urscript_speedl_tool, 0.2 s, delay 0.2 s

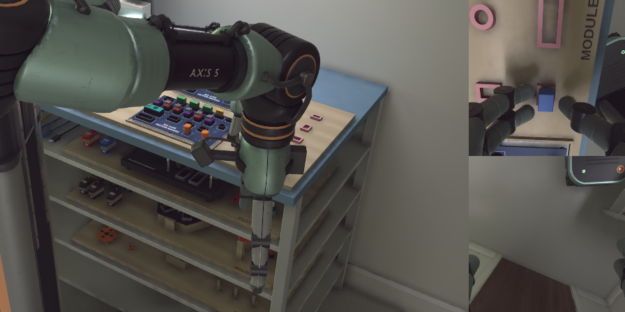R 60 516 599, 0 100 0, 0 0 100, 126, tips 0 -75 146, 12 74 147, -12 74 147. L 68 759 1199, 0 100 0, -49 0 -87, 22, tips 0 20 145, 12 -20 147, -12 -19 147. Base. Camera 1584, 4 55 83, 100 -6 0

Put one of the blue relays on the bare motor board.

speedl(in_tool([0.000, 0.000, 0.000, 0.00, 0.00, 0.00]), a=5) # right
rq_move(0) # right
set_thumb([0.000, 0.000, 0.000]) # right
set_index([0.000, 0.000, 0.000]) # right
set_middle([0.000, 0.000, 0.000]) # right
speedl(in_tool([0.002, -0.001, 0.002, 0.00, 0.00, 0.00]), a=5) # left
rq_move(209) # left
set_thumb([0.000, 0.000, 0.000]) # left
set_index([0.000, 0.000, 0.000]) # left
set_middle([0.000, 0.000, 0.000]) # left
set_base([0.000, 0.000, 0.00])
